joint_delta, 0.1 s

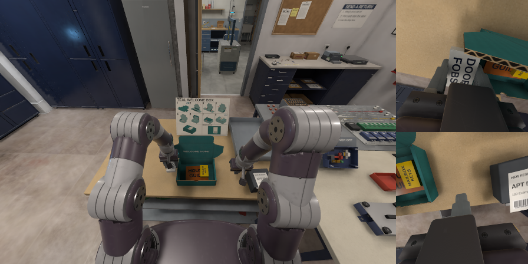R joints 2 25 -7 142 0 7 -2, 386 -197 1010, 22 -1 -98, 0 -100 1, 0. L joints -4 30 18 103 -1 29 9, 447 161 964, 1 0 -100, 7 -100 0, 50. Torso joints 764. Base. Camera 24 1 1644, 72 1 -69, 1 -100 0

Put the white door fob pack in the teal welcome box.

R500500500500502500498500 L426506494484509516547494 B500500500
